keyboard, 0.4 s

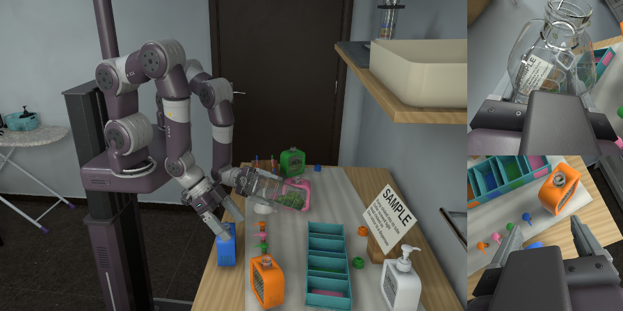R -19 559 809, 61 76 -25, -41 3 -91, 80. L 102 523 938, 70 -5 -71, -33 86 -39, 72. Base. Camera 742, -1 40 92, 100 3 0

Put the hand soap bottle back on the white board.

R> d27 f13 s16 k1 e21 L> d24 f5 w37 k12 q11 j15 x9
